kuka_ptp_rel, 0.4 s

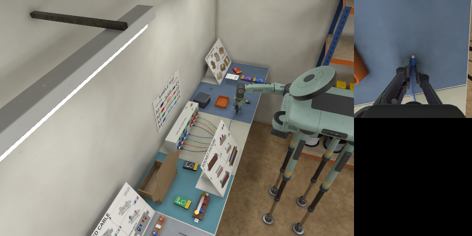R joints 96 98 -88 113 98 -88 122, 579 -283 19, 0 0 -100, -97 25 0, 10. Torso joints 601. Base. Camera 287 1304 1517, 35 -62 -70, -90 -42 -8

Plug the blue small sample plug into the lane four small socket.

PTP_REL {A1 -0.59, A2 1.04, A3 2.23, A4 -0.75, A5 1.83, A6 -1.75, A7 -2.35}
GRIP(0.1)
